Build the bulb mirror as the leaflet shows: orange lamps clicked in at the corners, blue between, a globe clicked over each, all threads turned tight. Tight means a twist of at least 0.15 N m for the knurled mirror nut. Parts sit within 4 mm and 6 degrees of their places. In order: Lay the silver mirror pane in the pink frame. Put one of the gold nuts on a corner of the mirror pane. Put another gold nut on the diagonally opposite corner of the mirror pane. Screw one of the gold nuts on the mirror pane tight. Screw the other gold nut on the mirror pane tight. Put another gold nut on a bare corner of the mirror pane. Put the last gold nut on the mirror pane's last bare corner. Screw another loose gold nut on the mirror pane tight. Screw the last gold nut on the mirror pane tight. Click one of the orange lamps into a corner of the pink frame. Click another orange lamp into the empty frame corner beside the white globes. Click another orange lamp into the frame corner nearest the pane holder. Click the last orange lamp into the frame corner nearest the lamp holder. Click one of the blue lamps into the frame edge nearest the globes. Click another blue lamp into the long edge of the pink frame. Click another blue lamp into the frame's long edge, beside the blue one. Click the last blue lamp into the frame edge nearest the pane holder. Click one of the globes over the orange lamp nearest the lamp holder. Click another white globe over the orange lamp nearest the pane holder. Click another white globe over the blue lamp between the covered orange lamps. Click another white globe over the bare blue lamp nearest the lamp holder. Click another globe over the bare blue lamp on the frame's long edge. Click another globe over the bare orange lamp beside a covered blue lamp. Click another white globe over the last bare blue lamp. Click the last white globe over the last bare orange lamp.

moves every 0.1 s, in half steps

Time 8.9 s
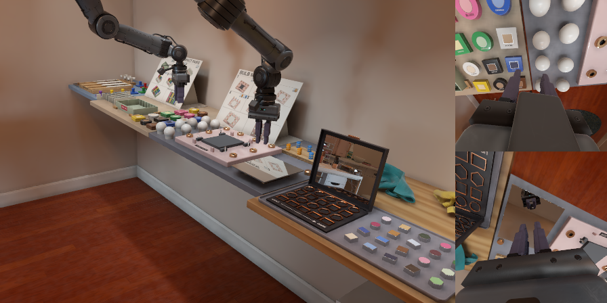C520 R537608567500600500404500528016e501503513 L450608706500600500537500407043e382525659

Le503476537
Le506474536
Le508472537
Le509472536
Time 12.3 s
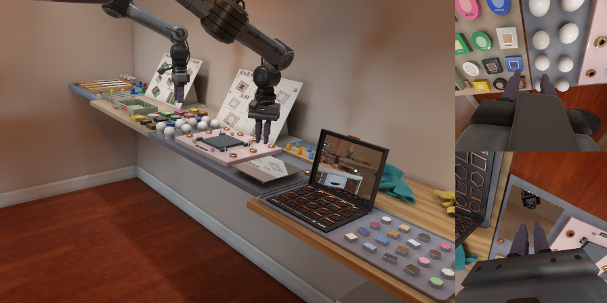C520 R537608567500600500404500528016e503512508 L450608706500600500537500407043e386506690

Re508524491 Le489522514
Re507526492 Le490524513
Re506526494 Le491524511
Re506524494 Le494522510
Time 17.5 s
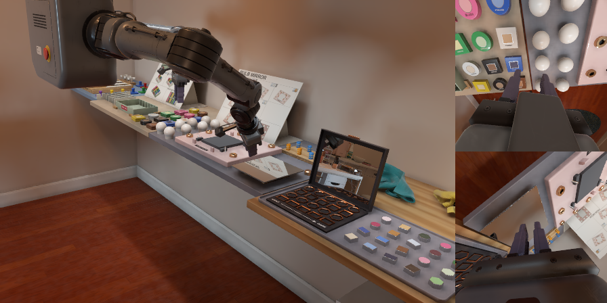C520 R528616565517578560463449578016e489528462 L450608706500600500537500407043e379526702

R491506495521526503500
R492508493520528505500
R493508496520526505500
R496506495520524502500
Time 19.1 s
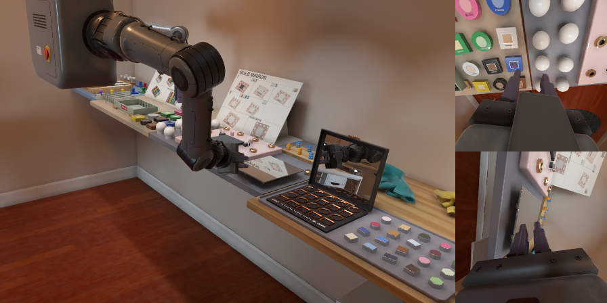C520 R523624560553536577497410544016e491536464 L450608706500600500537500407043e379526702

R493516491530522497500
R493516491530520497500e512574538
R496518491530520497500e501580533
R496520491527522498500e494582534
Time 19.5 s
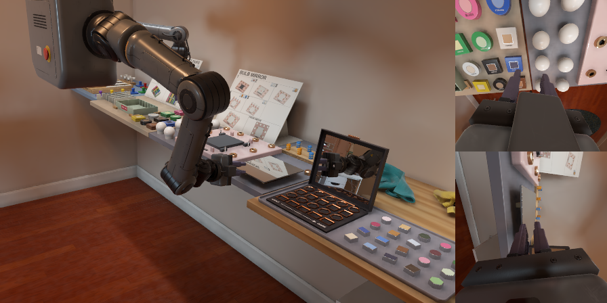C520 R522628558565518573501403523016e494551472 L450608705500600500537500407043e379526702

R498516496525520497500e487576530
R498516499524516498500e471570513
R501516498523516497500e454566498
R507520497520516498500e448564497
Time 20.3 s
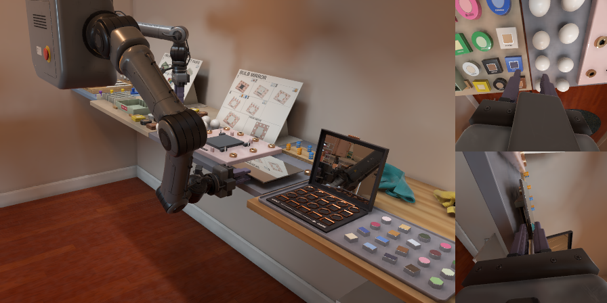C520 R528634561577500563500400500016e482575476 L450608706500600500537500407043e379527702

R525500520e496504502
R510500511
hold
hold
R500500500500500500484
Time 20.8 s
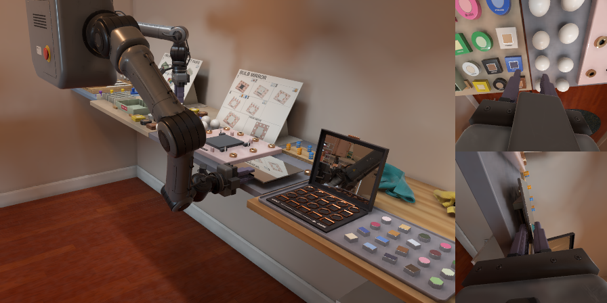C520 R530634563577500564500400500016e481576476 L450608706500600500537500407043e379526702

hold
R500500500
hold
hold
hold
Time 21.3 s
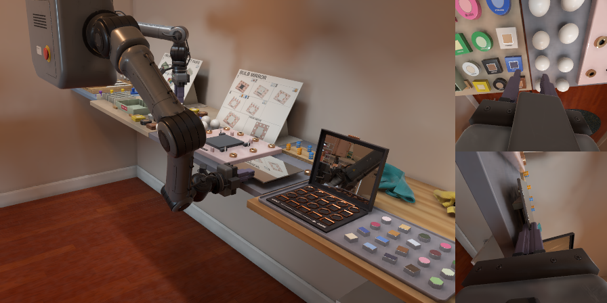C520 R530634563577500564500400500004e481576476 L450608706500600500537500407043e379526702

hold
hold
R500478500e496488484
R497454505e499474474
R486444524
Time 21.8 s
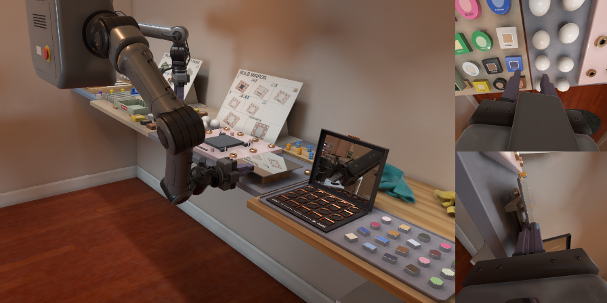C520 R529628564577502563501400501004e481572473 L450608705500600500537500407043e379526702

R471450548
R456472569
R450490580e474554529
R446498582503498499500
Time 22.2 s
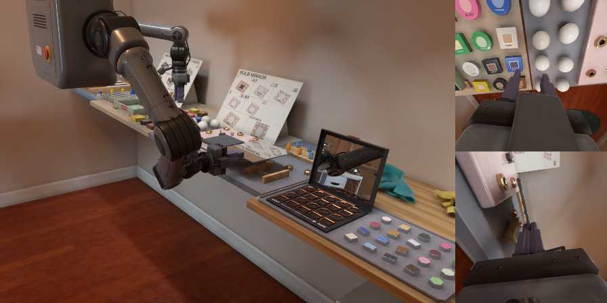C520 R520623580577501564501400501004e479578477 L450608706500600500537500407043e379526702

R447498580
R449496581
R448498583
R446498582501498498500
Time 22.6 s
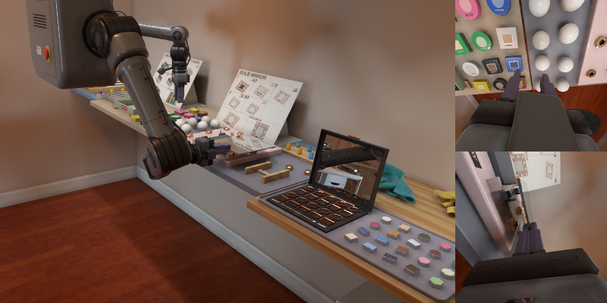C520 R509623596577501564501400500004e472591488 L450608706500600500537500407043e379526702

R446498579e454552557
R447498580e451550559
R447498580e456544567
R448498579e462536568
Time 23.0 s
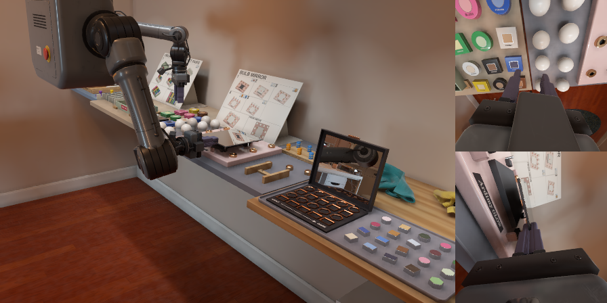C520 R496623616577501564501400501004e462602502 L450608706500600500537500407043e379526702

R452500572501498498500e466528564
R466506552
R479514532
R490510513
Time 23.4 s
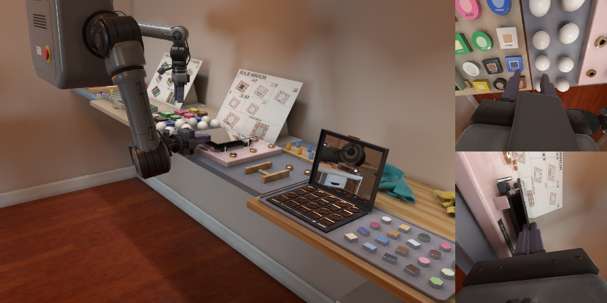C520 R489625627576501565501400501004e456607513 L450608706500600500537500407043e379526702

R498504503
hold
R500498500504500498500
hold
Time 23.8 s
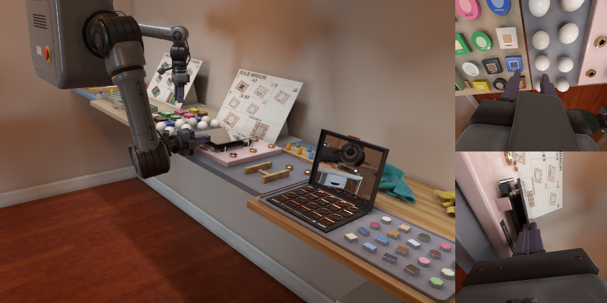C520 R489625627576501565501400500004e455607514 L450608705500600500537500407043e379526702

hold
R502508501
R502518501502498497500
R502518501
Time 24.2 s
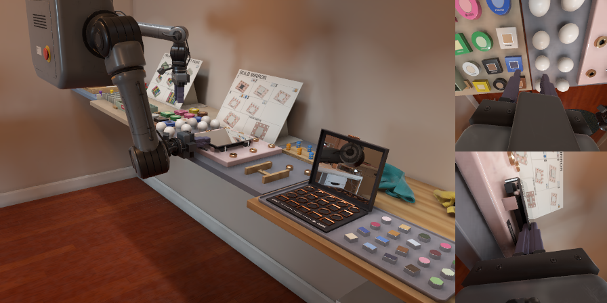C520 R489628627576499565500400499004e455607514 L450608706500600500537500407043e379526702

R501516498
R500510500
hold
hold
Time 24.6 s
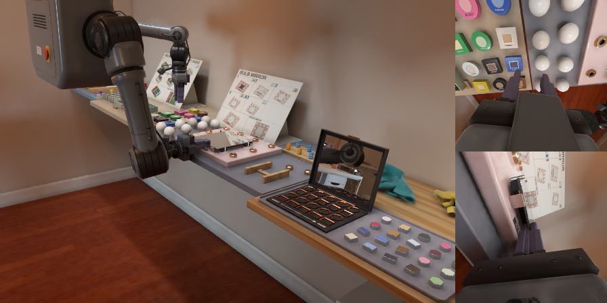C520 R489630627576500565500400500004e454607514 L450608705500600500537500407043e379526702

R500498500496500502510
R499498502494500506509
R500498500494500506500
R500498500494500506500
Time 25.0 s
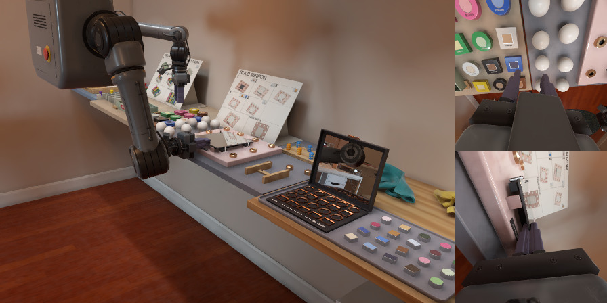C520 R489629627576505565504400503004e455607513 L450608706500600500537500407043e379526702

R500500500495500504500
R497500498
R483500485499500502500
R465500470e492498479
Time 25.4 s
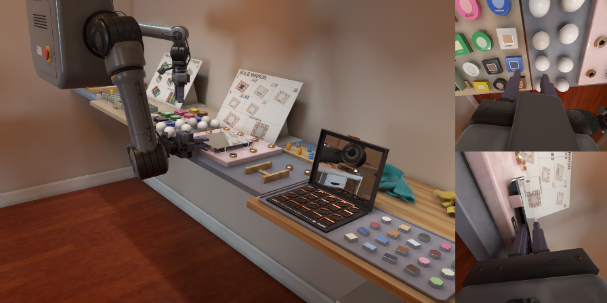C520 R487629625575508565506400505013e454607512 L450608706500600500537500407043e379526702

R455500459496496500500
R454494461488490500529
R465478472479484499500
R478462487473478498500
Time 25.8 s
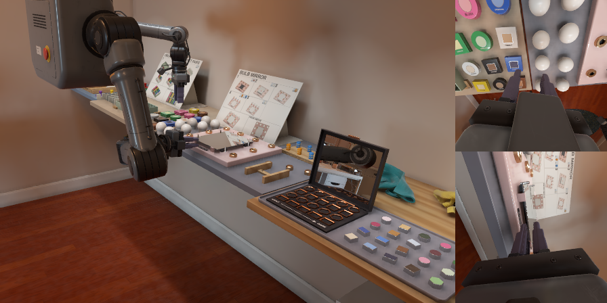C520 R478626617569516571505402518013e455605502 L450608705500600500537500407043e379526702

R492454498473476498500
R502452501473476498500e558468477
R510454499473476498500e566462479
R520456498473476498500
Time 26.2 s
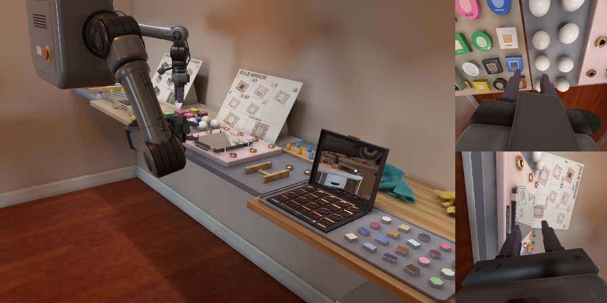C520 R479616617555531577498408538042e468597496 L450608706500600500537500407043e379526702

R531466495472476500500 L500500500
R538476495472476500500
R546486493473476498500
R549496492473476498500e592388471
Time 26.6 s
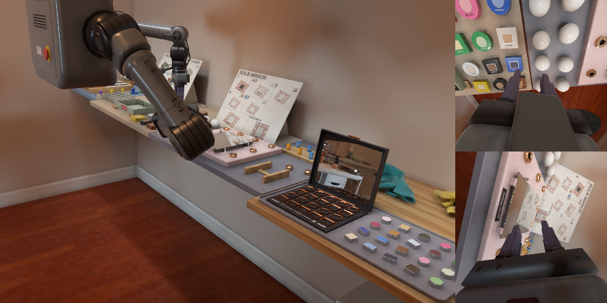C520 R487611616542547578488418556042e486581489 L450608706500600500537500407043e379526702

R550504490472476500500e586380484
R551508489472476500500e567396493
R550510486471476501500
R551512484471476501500
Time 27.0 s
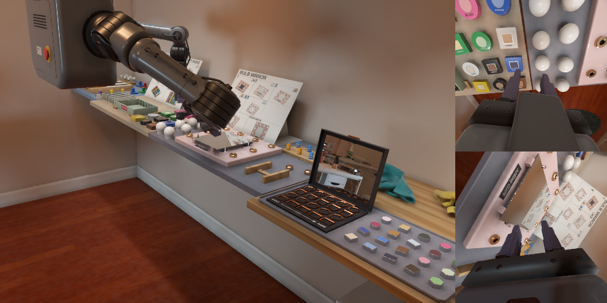C520 R499612613529562573476432569042e500560487 L450608706500600500537500407043e379527702

R553510485469476500500
R552510487469478500500
R551508489471478501500
R552508487471476501500e525472536
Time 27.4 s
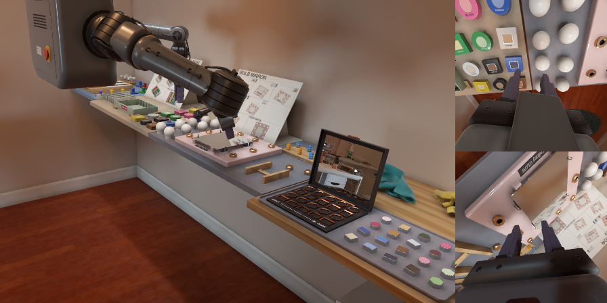C520 R510614610517577561463448577042e506553491 L450608706500600500537500407043e379526702

R553506485469476500500e526472541
R553504485471476499500
R550506486471476499500
R550506486471476499500
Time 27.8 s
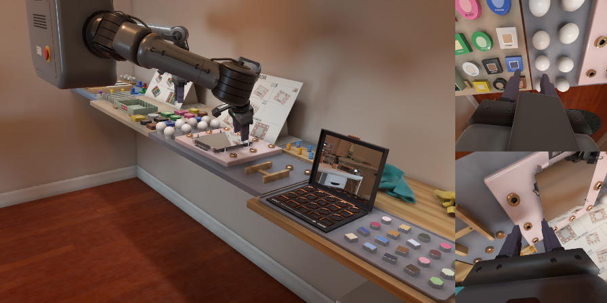C520 R522615606508589545447466578042e511549501 L450608706500600500537500407043e379526702

R553504485471478499500
R553504485471478499500
R550506486471476499500e518468564
R553504485472476500500e518452567
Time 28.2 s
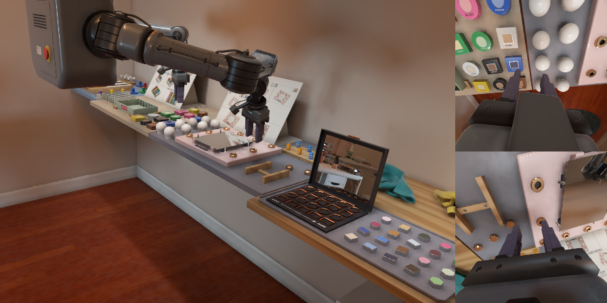C520 R534616603502597525433483572042e515544514 L450608706500600500537500407043e379526702

R556502484472476497500e515448569
R554502483472478497500e510448573
R550502486473480498500e503456574
R545502487478482498500e500466570
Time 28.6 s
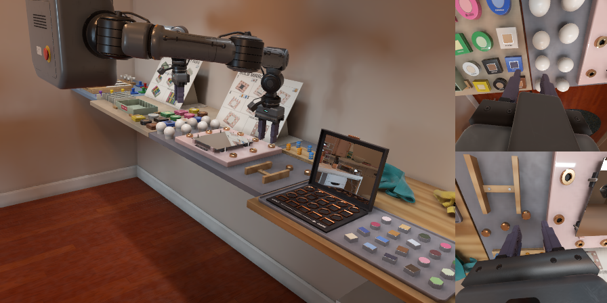C520 R546617599500600505422497562042e517533530 L450608706500600500537500407043e379526702

R528500491485488498500e497478545
hold
hold
hold
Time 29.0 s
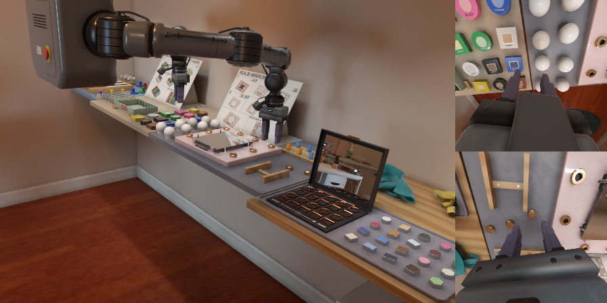C520 R548617598501600500420500559042e517530535 L450608706500600500537500407043e379526702

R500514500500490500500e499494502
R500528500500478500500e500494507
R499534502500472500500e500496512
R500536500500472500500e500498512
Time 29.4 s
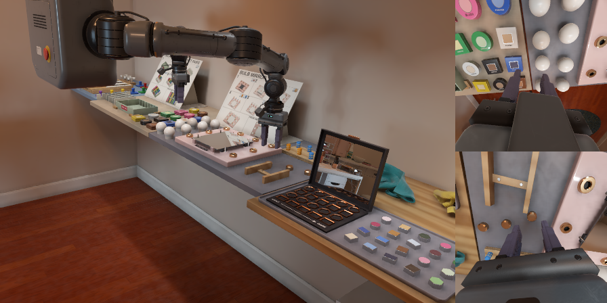C520 R548622598500600500412500548042e517529537 L450608706500600500537500407043e379527702

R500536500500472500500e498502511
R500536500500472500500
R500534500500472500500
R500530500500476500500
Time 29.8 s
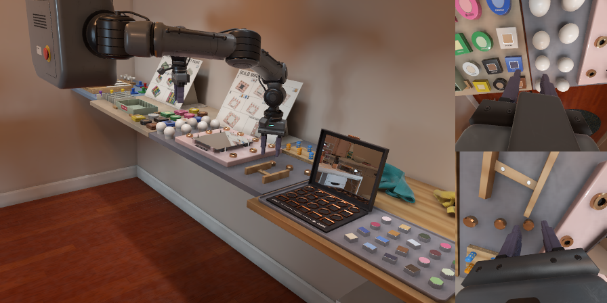C520 R548631598500600500403500525042e516531539 L450608706500600500537500407043e379526702

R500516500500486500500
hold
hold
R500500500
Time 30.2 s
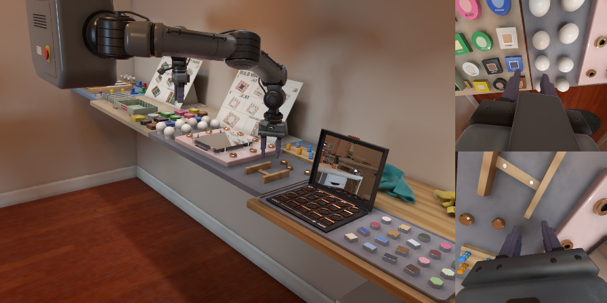C520 R548632598500600500402500521042e516532540 L450608706500600500537500407043e379526702

hold
R502500501
R516496508500492500500
R536494514500480500500
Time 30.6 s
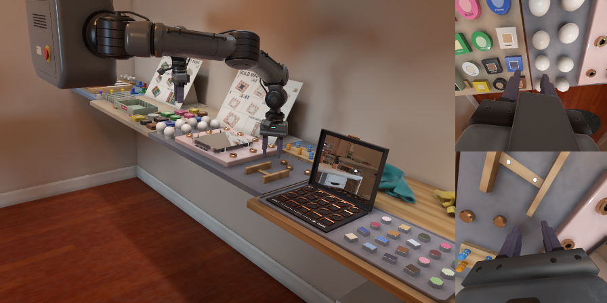C520 R551631599500600500401500516042e516532541 L450608705500600500537500407043e379526702

R550490521500472500500
R557490522500470500500
R549502520500472500500
R536516514501476498500
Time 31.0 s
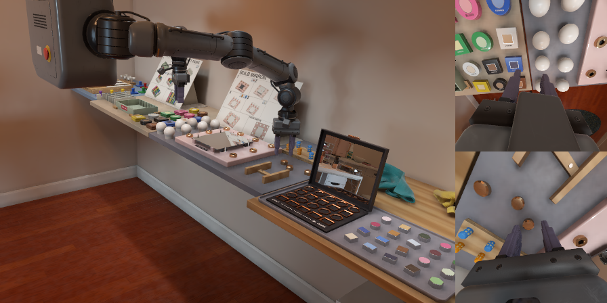C520 R562631604500600500400500495042e512534555 L450608706500600500537500407043e379526702

R518512509501486498500
hold
R503500499
R500500500500500500500
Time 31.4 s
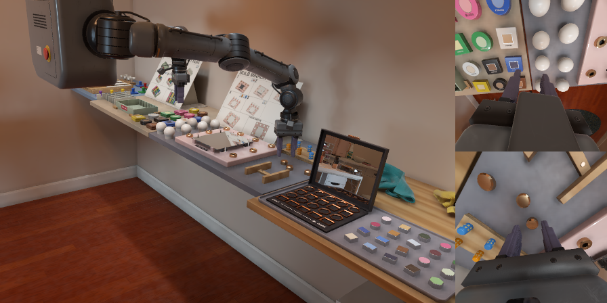C520 R563632604500600500400500491042e510536559 L450608706500600500537500407043e379526702

hold
R499502502
R499518502
R495536504
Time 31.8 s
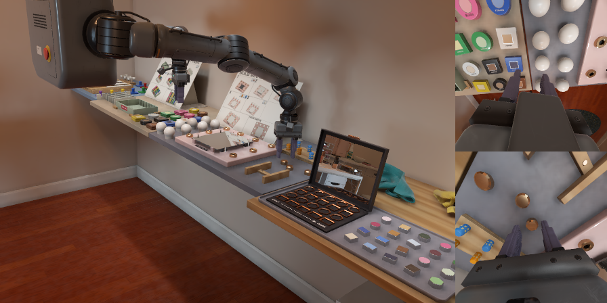C520 R563635605500600500400500490042e509537560 L450608706500600500537500407043e379526702

R495538504
R499528502
R503516499
hold
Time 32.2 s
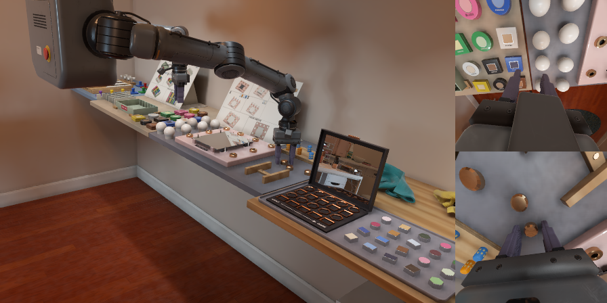C520 R563640605500600500400500491042e507542563 L450608706500600500537500407043e379526702

hold
R500500500500500500460
R500500500500500500460
R500500500500500500460
hold
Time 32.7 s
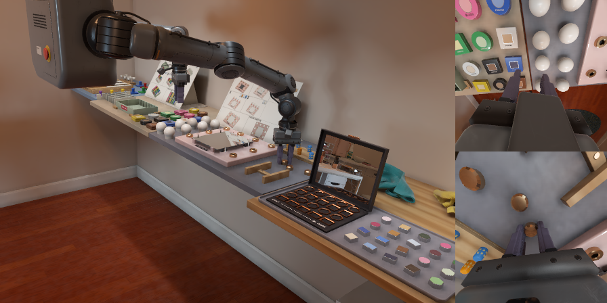C520 R563640605500600500400500491027e506542564 L450608706500600500537500407043e379526702

R500500500500500500473
hold
R500496500500498500500
R497476501500492500500
R494454506500484500500
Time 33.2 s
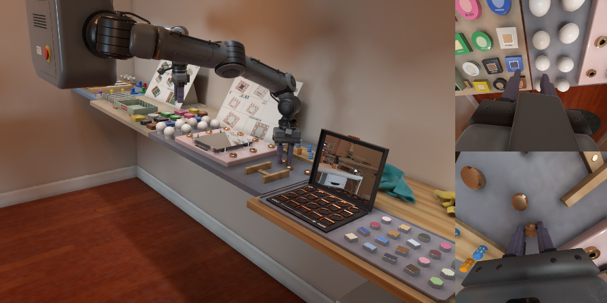C520 R562638605500600500401500488026e508540562 L450608706500600500537500407043e379526702

R476444525500474500500
R448450548500466500500
R429468565500464500500e499460513
R424486573499464502500e486474531
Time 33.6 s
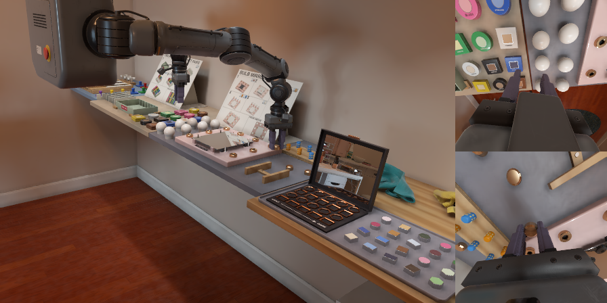C520 R555628613501600500405501468026e510530560 L450608706500600500537500407043e379526702

R423492575499464502500e480486542
R423492570499464502500e476490544
R425488574500464500500
R423494575500462500500
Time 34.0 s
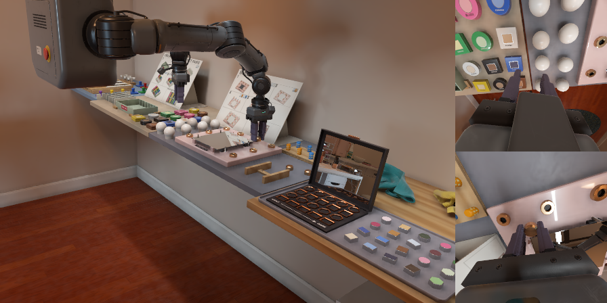C520 R536626631500600500420500440026e504527570 L450608706500600500537500407043e379526702

R421494574500462500500
R422492572500464500500
R424492573502464501500
R424492573502464501500
